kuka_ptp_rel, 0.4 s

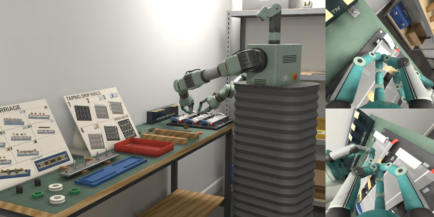R joints 82 30 -122 110 26 -71 -54, 587 -94 46, 77 21 -60, -58 -16 -80, 0, tips 0 -7 147, 6 4 146, -5 4 147. L joints 71 5 -83 45 -98 60 -75, 654 -75 35, 15 -58 -80, -2 -81 58, 0, tips 0 10 146, 10 1 147, -2 -3 144. Torso joints 436. Base. Camera -1115 2051 505, 68 -72 -16, -73 -69 0

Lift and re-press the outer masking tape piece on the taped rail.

R: PTP_REL {A1 0.78, A2 -0.03, A3 0.39, A4 0.25, A5 0.99, A6 -0.18, A7 -0.19}
L: PTP_REL {A1 0.61, A2 0.45, A3 -0.15, A4 1.15, A5 -0.21, A6 0.35, A7 0.93}
